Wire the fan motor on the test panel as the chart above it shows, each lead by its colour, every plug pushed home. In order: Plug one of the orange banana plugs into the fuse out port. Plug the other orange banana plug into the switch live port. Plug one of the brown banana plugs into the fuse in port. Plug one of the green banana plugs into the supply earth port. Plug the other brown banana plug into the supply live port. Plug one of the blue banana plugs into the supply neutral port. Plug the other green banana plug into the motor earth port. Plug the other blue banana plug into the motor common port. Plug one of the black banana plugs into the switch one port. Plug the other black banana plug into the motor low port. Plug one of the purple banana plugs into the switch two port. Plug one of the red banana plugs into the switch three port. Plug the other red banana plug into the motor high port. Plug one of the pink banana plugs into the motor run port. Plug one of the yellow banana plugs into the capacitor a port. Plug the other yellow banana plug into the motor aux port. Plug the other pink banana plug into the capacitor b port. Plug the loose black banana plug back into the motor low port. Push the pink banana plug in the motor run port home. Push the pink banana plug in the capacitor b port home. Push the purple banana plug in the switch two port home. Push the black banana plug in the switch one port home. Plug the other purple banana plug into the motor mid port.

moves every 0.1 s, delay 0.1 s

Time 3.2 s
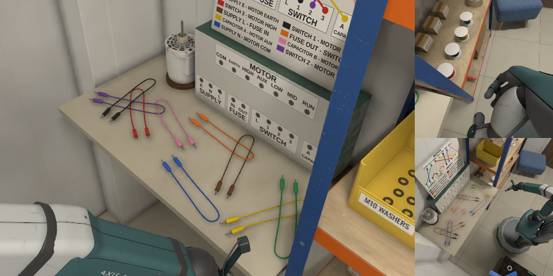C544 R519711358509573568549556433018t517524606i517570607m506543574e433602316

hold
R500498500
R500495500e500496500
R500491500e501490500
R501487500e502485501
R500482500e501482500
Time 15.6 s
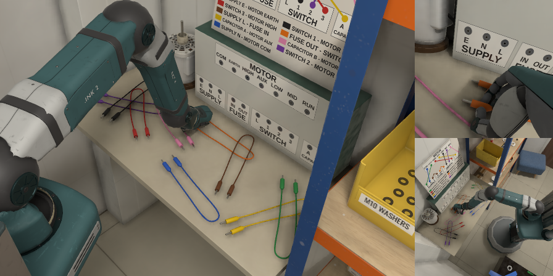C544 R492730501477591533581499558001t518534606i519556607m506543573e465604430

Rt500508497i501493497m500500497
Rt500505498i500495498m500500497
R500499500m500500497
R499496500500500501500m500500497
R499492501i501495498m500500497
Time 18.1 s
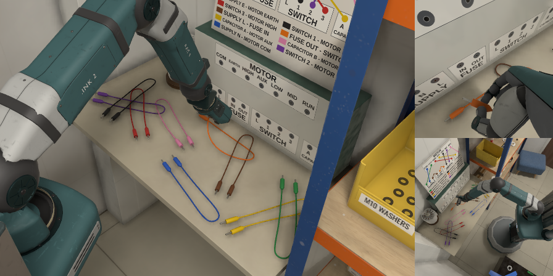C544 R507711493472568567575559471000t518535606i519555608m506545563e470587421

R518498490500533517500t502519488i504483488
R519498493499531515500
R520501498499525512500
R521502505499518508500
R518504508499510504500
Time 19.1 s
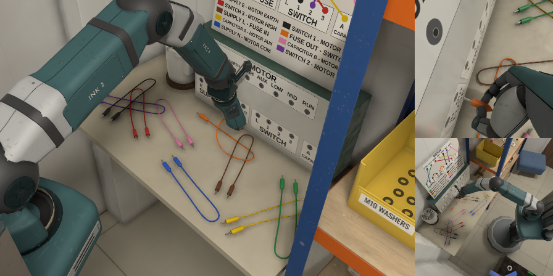C544 R520711495491565575541571443001t518535606i521556608m506545562e474593421

hold
Rt501509495
hold
hold
R500501502500502501500
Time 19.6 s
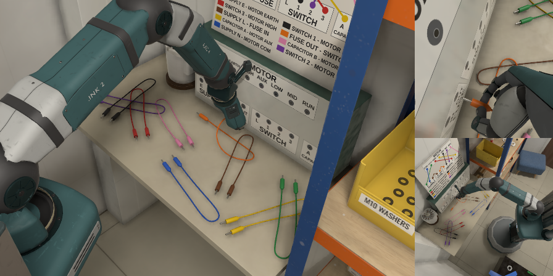C544 R519711495491565575541571443001t518534606i520555608m506546562e474593421

R500502505501504501500
R501502506501504501500
R503501504
R503501503
R503500503
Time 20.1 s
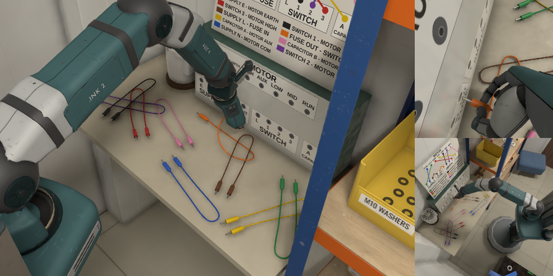C544 R521712497494565576537572442001t518534606i520555608m506546562e474595422

R502500503
R503500502
R503499501
R503497499
R503496499t502511495i501490495m500499501
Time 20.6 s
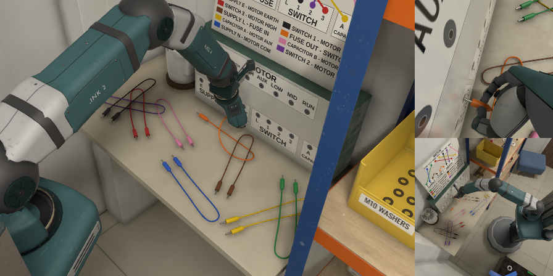C544 R522712498494565576537572441001t518535606i520555608m506546562e475596422

R503496499500501500500t502513493i501488493
R503496499t502515492i501486491
Rt503516491i501484489
Rt503518489i502483487
Rt503519488i503482487
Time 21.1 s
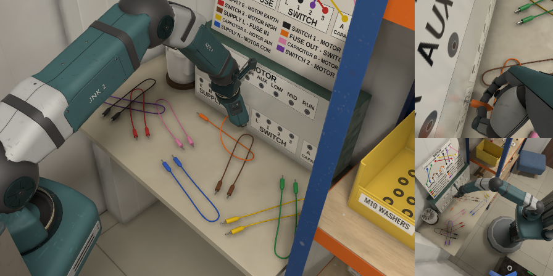C544 R522710497495565576537572441000t518535606i519555608m506545563e475595422

Rt504519488
R501500499501501500500
R501500499505504498500
R501501499509508497500
R501501499511511498500
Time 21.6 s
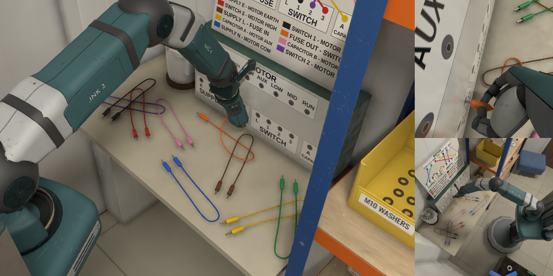C544 R523711498500560580535575444000t518535606i519556608m506545563e475594421

R501500499512512499500
R501500499512513499500
R501500500512512500500
R502499501508508500500
R504498502504504500500
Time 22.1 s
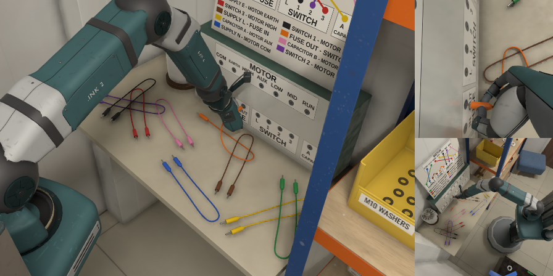C544 R523710498516544588526584453000t518535606i519556609m506545563e474593422

R506498504t502520488i504481487
R507498505
R507498506
R507497507
R508497508
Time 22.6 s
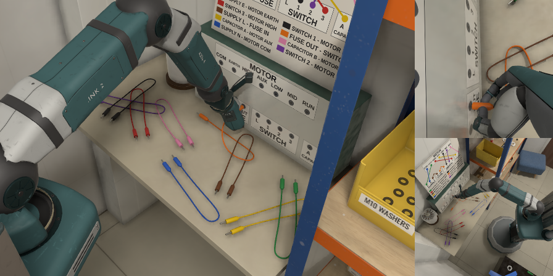C544 R525710499518543588525585453000t516536606i518556609m506545563e474595422

R509497509
R508498508
hold
R504498505
R502499503
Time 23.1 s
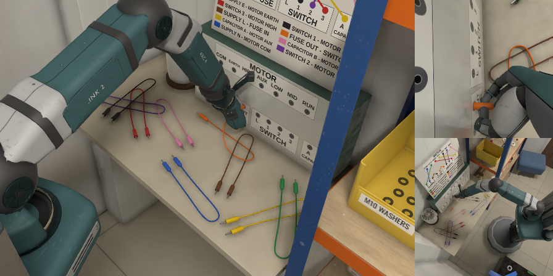C544 R526710500518543588525585453000t514536605i518557610m506545563e474596422

R500499501
R499500500500500500500
hold
hold
R500500500
Rt504514492i503485489m500500502
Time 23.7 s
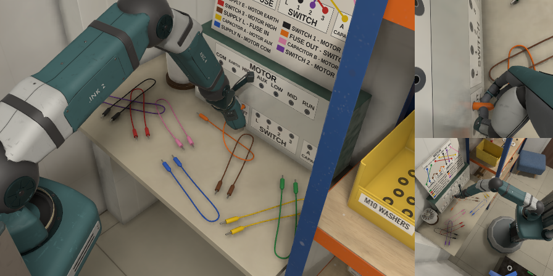C544 R526710500518543589525585454000t515536606i518557610m506545563e474595422

Rt503504498i501496494m500499507
Rt502496500i499505497m500500508
Rt502494501i499507498
Rt502494502i499507500m500501506
Rt501497501i500504501
Ri500501500m499500505
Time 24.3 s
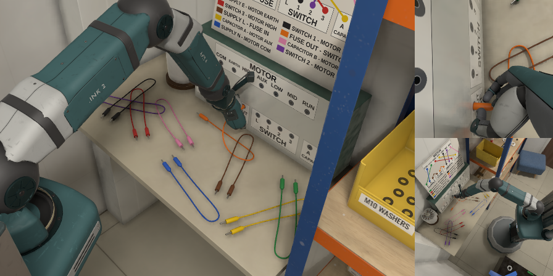C544 R526710500518543589525585454009t518530607i518564607m507544572e474595422

R499500499i500499500m499500505
R498497493m499500505
R496494486500501500500
R490489474m500500501
R483484465500501500500m500500498
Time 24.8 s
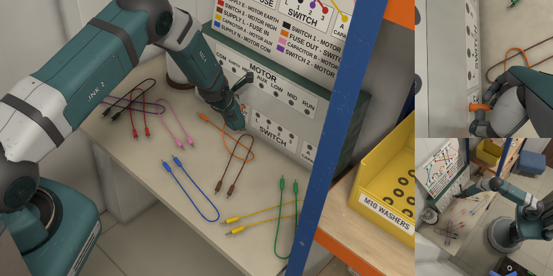C544 R525708496518543588525585453009t518530607i518564608m506544578e474589420

R477477458498497498500
R473472455495491497500m500500498
R474466455492487495500
R476462455490484494500m500500499
R479460455490483494500
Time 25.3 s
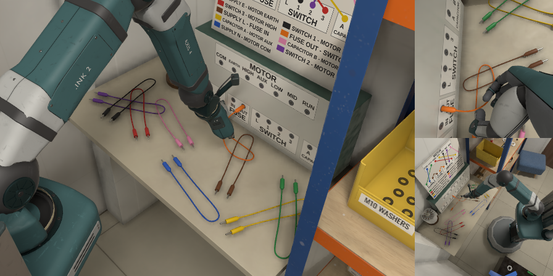C544 R513694473510549587536579451009t518530607i518564608m506544575e469566408

R480459455489482494500
R480459455489482494500
R480459456490482494500
R481462458490483495500
R482465461491485496500
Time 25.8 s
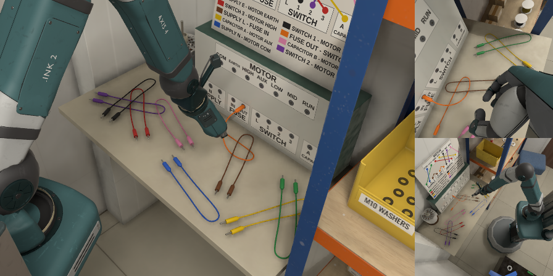C544 R502674449491563577559565453009t518530607i518564608m506544575e457545387

R485470468492487497500
R488475474494490498500
R492482482495492499500
R495488488497495499500
R497494494498497500500
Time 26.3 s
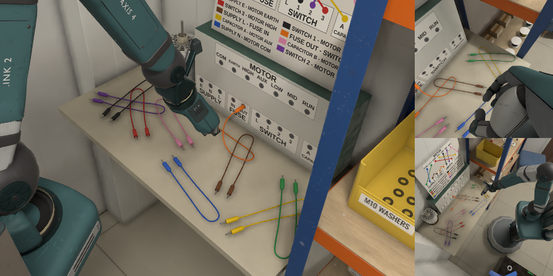C544 R495661434481572566571557458009t518530607i518564608m506544575e446537372

hold
hold
hold
R502506508500495498500t499498500i499502500
R503513517500490495500
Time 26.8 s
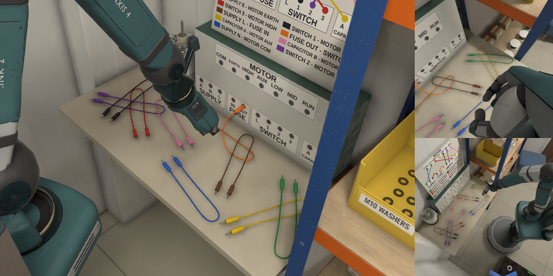C544 R495661434480573565573556460009t518530607i518564608m506544575e446537373

R506523530500482492500i500502500
R508530541500477488500
R508536549499472485500
R509539554499470484500
R509541556499471482500
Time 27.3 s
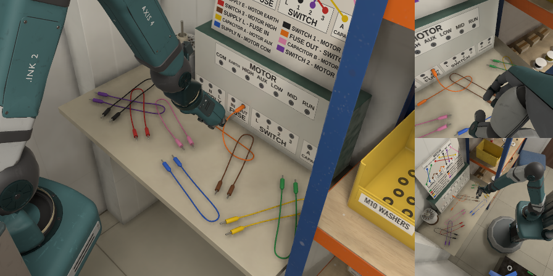C544 R498675452471579555591540490011t517528607i518566608m506544575e459549393

R509541556500471481500
R509541555499472481500
R509542555499474481500
R509543553500477483500
R508544549500482485500
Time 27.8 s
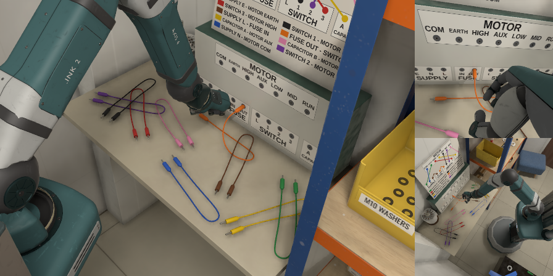C544 R502697480475589538592510537012t517528607i518566608m506544575e468574415

R506541539500488491500
R505537530501494495500
R504528521
R503520514501499499500
R502510507
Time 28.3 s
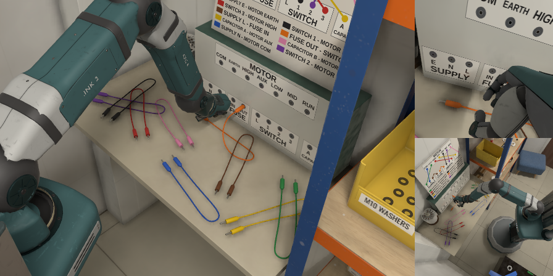C544 R505717498479591535586500551012t517528607i518566608m506544575e470594424

R501504502
hold
hold
R495499500504503501500t500499500i500501500
R490498502509506503500
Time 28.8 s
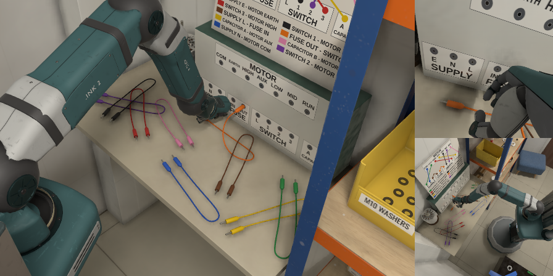C544 R504718498479591537587499550012t517528607i518566608m506544575e470595425

R486499506514509505500
R486503511518511507500
R492510518519511509500
R500516523518510508500
R503519520514507506500
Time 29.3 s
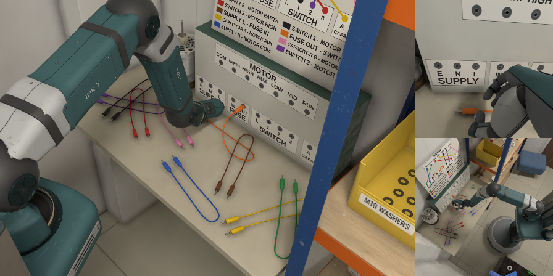C544 R500719505478575562594499535013t517527607i518567608m506544575e468604428

R503520513509504504500
R502516505504502502500
R501512501
R501506500
hold
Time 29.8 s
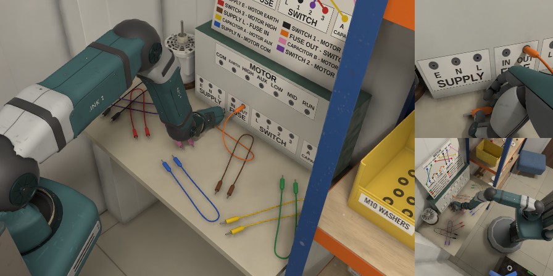C544 R500727510478567571595500530013t517527607i518567608m506544575e468615430

hold
R500500499
hold
R500501500
R500503500
R500504499
R500503499
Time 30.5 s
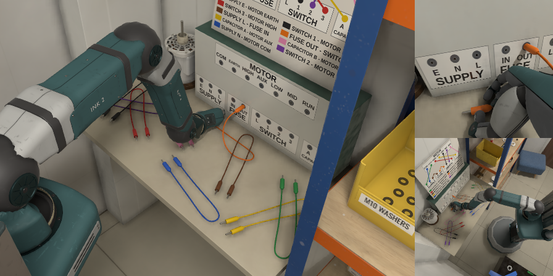C544 R500728510478567571595500530013t517527607i518567608m506544575e468616430

R500503500
R500503500
R500504500
R500504500
R500500500m501500500
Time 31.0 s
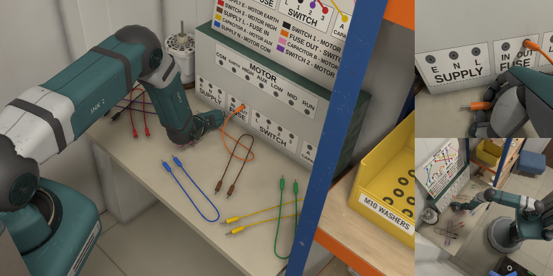C544 R500729510478567571595500530013t518527607i518567608m506544574e468617430

Ri499500500
hold
hold
hold
hold
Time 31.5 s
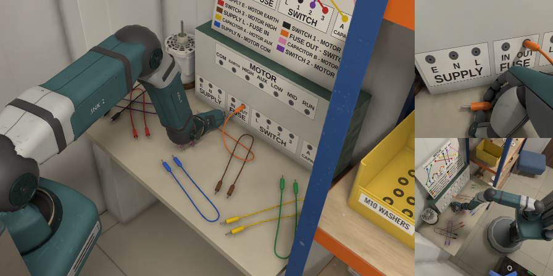C544 R500729510478567571595500530013t517527607i517567608m507543574e468617430

R499501500
R499502500m499500501
hold
hold
Rt500502500i500498500
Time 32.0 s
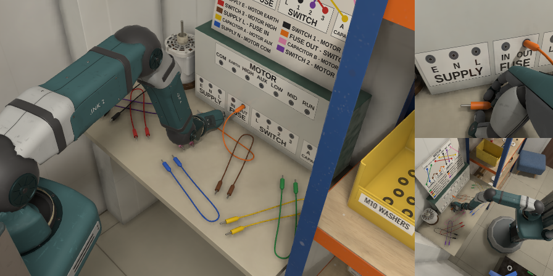C544 R500729510478567571595500530013t517527607i517567608m506543574e468617430

Rt500505500i500495500
hold
Ri501495500
Ri501495500
Rt500501500i501495500
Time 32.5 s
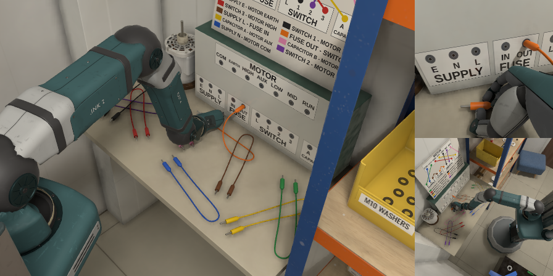C544 R500729510478567571595500530005t518532607i518560608m506543574e468617430

Rt500497500i501495500
Rt500501499i500497499m501500500
Rt501506497i501493496m500500497
Rt501511495i501491494
Rt501511495i502491495m500500497
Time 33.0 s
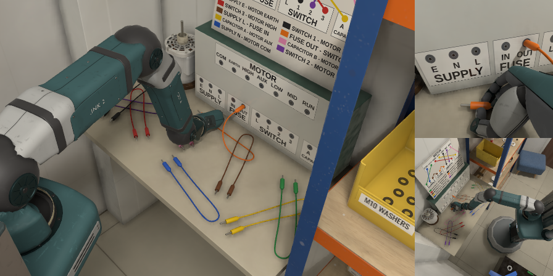C544 R500730510478567571595500530001t518533606i519557607m506543571e468617430

Rm500500497
Rm500500497
R499498500i501491497m500500497
R499493500i500491496m500500497
R500489501t500508496i500493497m501500497
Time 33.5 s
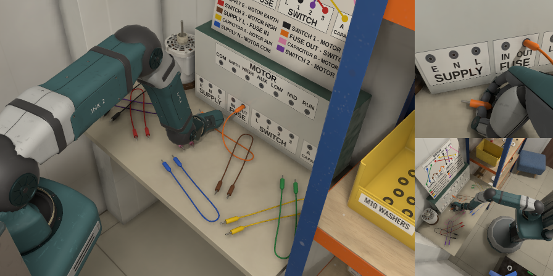C544 R500728510478567571595500530000t518534606i519556607m506543567e468616430

R500488500t500505498i500496498m501500497
R500488500t500504498i501496499
R500488500m500501498
R500491501
hold
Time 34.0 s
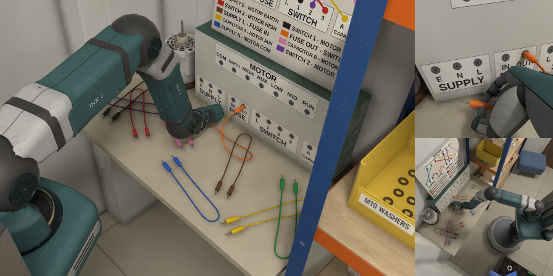C544 R500723510478567571595500530001t518534606i519556608m507544563e468610429

hold
R495499492
R490498484t500504498i500496498m500501499
R485496477t500503499m500501500
R483496472499499500500i500497498
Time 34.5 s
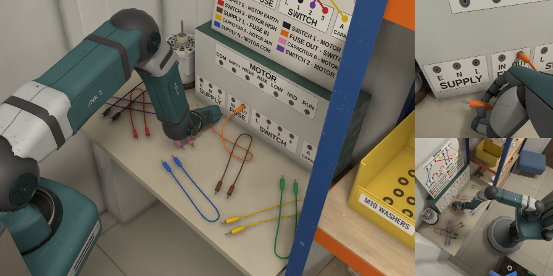C544 R497722504478567571595500530002t518534606i518556608m507545563e467607429

R484496469m500500501
R487498467499500500500t500504498i501496498
R495500467499502500500
R502503466499503500500t500505497i501495497
R507503466499504500500m500500499
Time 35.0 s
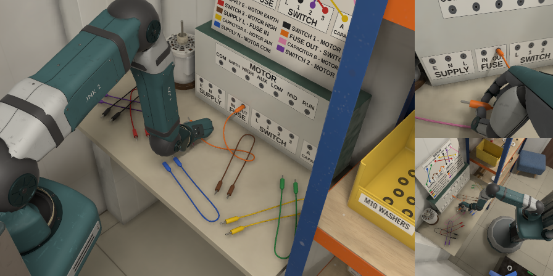C544 R493721487480568570596500528002t518534606i519556608m507545564e469601427

R510504466499504500500t500505498
R511504467498505500500t500502499i501497499
R511505467498505500500m500499502
R511509469499505499500i500498499m500499503
R509513473499504499500
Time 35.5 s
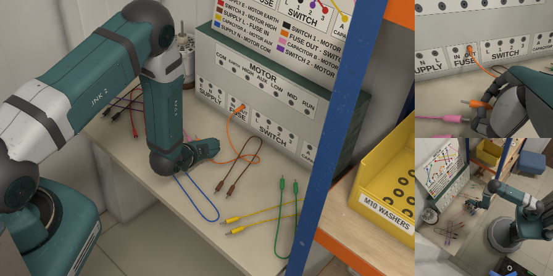C544 R499725468487570570598500519002t518534606i519557608m507544565e476601422

R506515484m500500502
R502514493499501500500
R501509498
hold
hold
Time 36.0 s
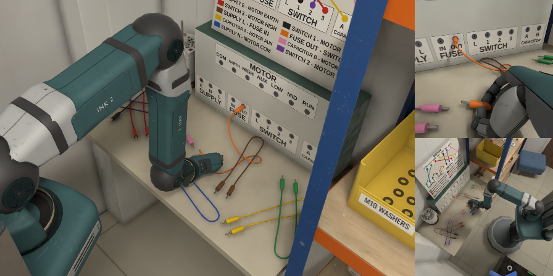C544 R500729466488571569598500517002t518534606i518557608m507544566e479606422

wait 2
Rt500501500i500499500
Rt500499500i500501500
Rt500496501i500503500
Rt500495501i499504500
Rt500496500
